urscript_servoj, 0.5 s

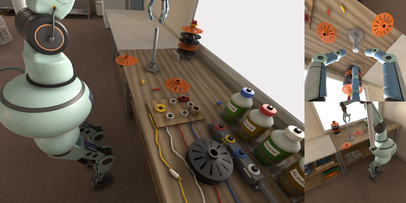R joints -15 23 77 -2 73 -59, 521 137 1114, 0 -1 -100, 26 96 -1, 56, tips 0 -36 147, 31 18 147, -31 18 146. Torso joints 283. Base. Camera 6 -614 1324, 44 60 -67, 85 -51 10
servoj([-0.2657, 0.3995, 1.3514, -0.0421, 1.2671, -1.0288])
rq_move(155)
set_thumb([0.000, -0.036, 0.147])
set_index([0.031, 0.018, 0.147])
set_middle([-0.031, 0.018, 0.146])
set_torso([0.283])
set_base([0.000, 0.000, 0.0000])

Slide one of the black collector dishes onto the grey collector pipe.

servoj([-0.0604, 0.2597, 1.4901, -0.0147, 1.2629, -1.2404])
rq_move(154)
set_middle([-0.032, 0.019, 0.146])
